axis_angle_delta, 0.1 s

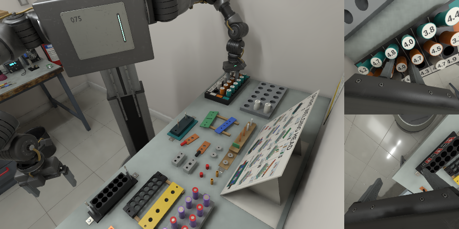R 472 -266 142, 0 0 -100, 0 100 0, 110. L -14 626 58, 0 0 -100, -14 -99 0, 38. Base. Camera 927 92 713, -76 12 -64, 25 96 -12

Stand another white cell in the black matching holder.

right position: 0.0 0.0 0.0
left position: 0.0 0.0 0.3
base: 0.0 0.0 0.0
